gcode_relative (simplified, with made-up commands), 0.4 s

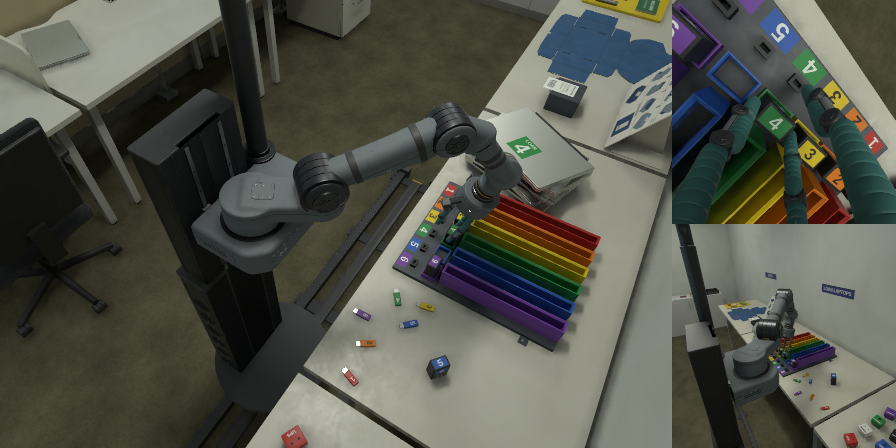R 416 411 77, -27 0 -96, -96 0 27, 56. Base. Camera 591 -477 1192, -33 51 -79, 84 54 0

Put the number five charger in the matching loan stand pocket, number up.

G91 G1 X0.8 Y-0.1 Z6.6 A0.0 B0.0 C0.0 S67.3
